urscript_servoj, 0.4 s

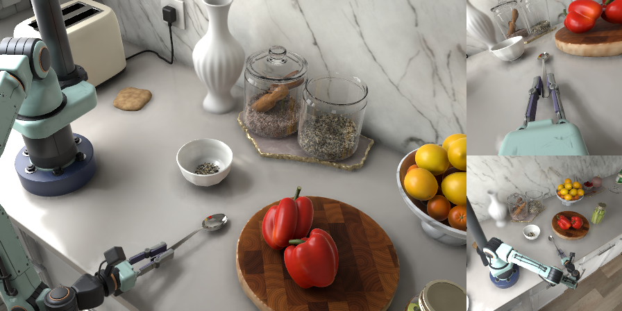R joints 57 92 23 72 -67 55 100, 366 -50 31, 17 96 -20, 98 -17 0, 11. Camera 807 -433 771, -44 61 -66, 81 59 1
servoj([0.9891, 1.6050, 0.4101, 1.2506, -1.1631, 0.9589, 1.7397])
rq_move(226)

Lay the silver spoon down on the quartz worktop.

servoj([0.9875, 1.6206, 0.4116, 1.2337, -1.1602, 0.9638, 1.7371])
rq_move(159)
